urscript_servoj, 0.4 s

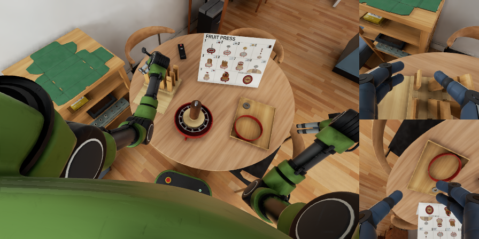R joints 30 7 125 -11 -90 -139, 492 -439 1000, 30 12 -95, -38 93 0, 55, tips 0 -36 145, 12 36 147, -12 35 147. L joints 5 22 78 -31 -51 160, 688 416 911, 8 70 -71, 99 -11 0, 49, tips 0 33 145, 12 -33 146, -12 -33 147. Torso joints 635. Base. Camera 93 17 1619, 41 12 -91, 29 -96 0
servoj([0.5202, 0.1250, 2.1845, -0.2007, -1.5706, -2.4336]) # right
rq_move(144) # right
set_thumb([0.000, -0.036, 0.145]) # right
set_index([0.012, 0.036, 0.147]) # right
set_middle([-0.012, 0.035, 0.147]) # right
servoj([0.0900, 0.3875, 1.3696, -0.5415, -0.8934, 2.7907]) # left
rq_move(156) # left
set_thumb([0.000, 0.033, 0.145]) # left
set_index([0.012, -0.033, 0.146]) # left
set_middle([-0.012, -0.033, 0.147]) # left
set_torso([0.635])
set_base([0.000, 0.000, 0.0000])

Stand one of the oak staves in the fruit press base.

set_thumb([0.000, -0.037, 0.145]) # right
rq_move(192) # left
set_thumb([0.000, 0.023, 0.145]) # left
set_index([0.012, -0.023, 0.146]) # left
set_middle([-0.012, -0.022, 0.147]) # left
set_base([0.000, 0.000, 0.0004])
